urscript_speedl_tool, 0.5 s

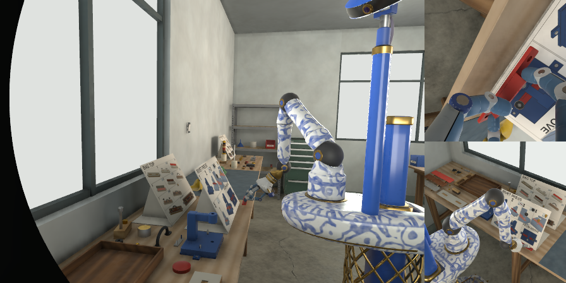R 211 434 1404, -64 76 15, -74 -65 15, 55, tips 0 12 126, 42 22 148, -42 21 148. Base. Camera 485, 0 9 100, 100 -2 0

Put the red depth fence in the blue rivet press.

speedl(in_tool([0.020, 0.017, -0.003, 0.03, -0.03, 0.00]), a=5)
rq_move(183)
set_thumb([0.000, 0.000, 0.000])
set_index([0.000, 0.000, 0.000])
set_middle([0.000, 0.000, 0.000])
set_base([0.000, 0.000, 0.000])
